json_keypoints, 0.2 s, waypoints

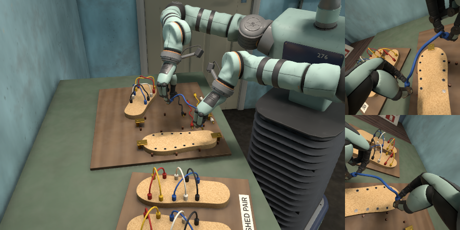R 508 -277 162, -8 12 -99, 99 11 -7, 0, tips 13 31 105, 13 49 105, 6 38 53. L 498 -161 121, -11 -24 -96, -99 -2 12, 5, tips 13 -27 104, 13 -53 105, 6 -36 62. Base. Camera 1087 258 632, -62 -56 -56, -67 74 0
{"right": {"points": [518.1, -291.3, 281.2, 498.3, -277.9, 163.2, 518.3, -275.8, 161.8], "thumb": [12.5, 30.6, 104.6], "index": [13.2, 49.0, 105.5], "middle": [5.7, 37.7, 53.2]}, "left": {"points": [510.8, -132.2, 236.4, 485.3, -161.5, 122.1, 510.0, -161.1, 119.2], "thumb": [12.8, -27.4, 104.4], "index": [13.3, -53.5, 104.9], "middle": [5.5, -36.2, 62.3]}, "base": [0.0, 0.0, 0.000]}

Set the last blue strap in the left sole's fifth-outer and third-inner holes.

{"right": {"points": [518.1, -291.3, 281.3, 498.4, -277.8, 163.2, 518.3, -275.7, 161.9], "thumb": [15.0, 45.1, 99.6], "index": [15.4, 34.9, 100.0], "middle": [5.6, 37.7, 53.1]}, "left": {"points": [510.9, -132.3, 236.1, 487.8, -161.5, 121.6, 507.7, -161.2, 119.2], "thumb": [12.8, -31.4, 104.4], "index": [13.2, -51.4, 104.9], "middle": [5.5, -36.2, 62.4]}, "base": [0.1, 0.0, 0.000]}
